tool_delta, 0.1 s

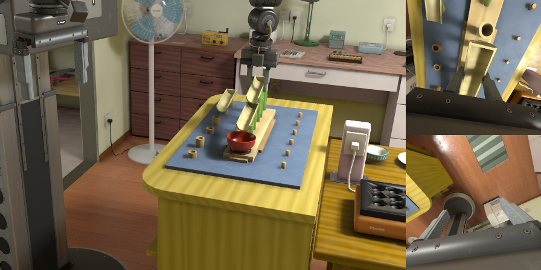R -242 262 850, 0 100 0, -53 0 -85, 110. L 188 472 1564, 0 100 0, 96 0 -27, 40. Base. Camera 629, 1 38 93, 100 -3 0

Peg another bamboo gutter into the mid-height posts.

R500500500 L503499515501501500490 B500500500
